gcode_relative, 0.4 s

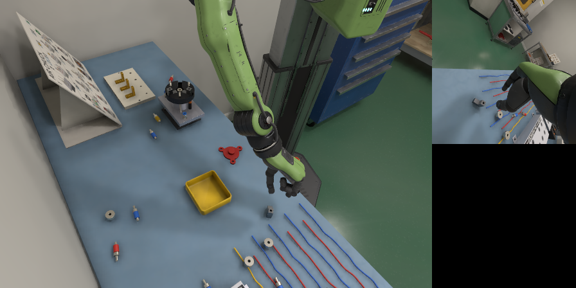R 427 -377 128, 21 -13 -97, 54 84 0, 16, tips 15 25 124, 15 68 126, 6 44 74, -10 40 66. Base. Camera 723 -699 758, -59 26 -76, 34 94 6

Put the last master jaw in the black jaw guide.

G91 G1 X0.0 Y-3.2 Z-0.7 A-0.4 B-0.8 C1.1 S15.7
